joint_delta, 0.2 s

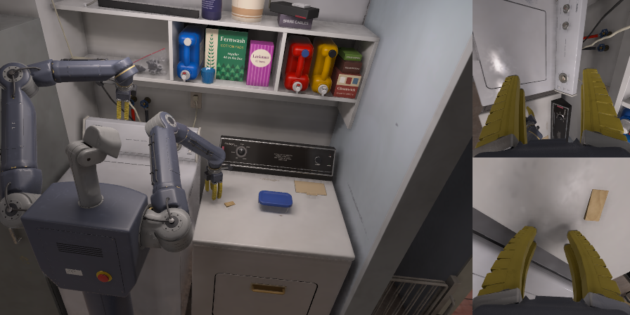R joints 111 -22 142 94 53 56 166, 619 -284 944, 0 0 -100, -82 -57 0, 53. L joints 136 22 -105 96 -118 116 131, 596 123 1395, 46 26 -85, 85 15 50, 100. Camera -648 -434 2028, 83 3 -55, 10 -99 8

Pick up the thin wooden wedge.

R501502491511513508470499 L499499500501500500502499
